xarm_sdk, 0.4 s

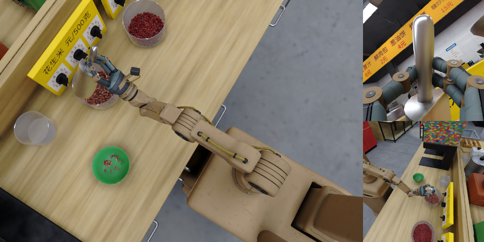R 617 -24 1071, 78 -2 62, 35 -80 -48, 10, tips 0 -11 120, 10 14 122, -10 11 121. Camera 236 118 1842, 9 -16 -98, -86 -51 0
arm.set_servo_cartesian([616.9, -23.7, 1071.4, -37.4, -38.4, -130.8])
arm.set_gripper_position(77)
arm.move_thumb(0.0, -11.2, 120.3)
arm.move_index(9.7, 14.3, 121.9)
arm.move_middle(-9.7, 11.3, 121.0)

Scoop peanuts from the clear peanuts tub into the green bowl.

arm.set_servo_cartesian([625.9, 1.0, 1070.7, -37.5, -38.4, -130.7])
arm.set_gripper_position(0)
arm.move_thumb(0.0, 11.4, 107.4)
arm.move_index(9.7, -9.6, 109.0)
arm.move_middle(-9.7, -6.1, 112.4)
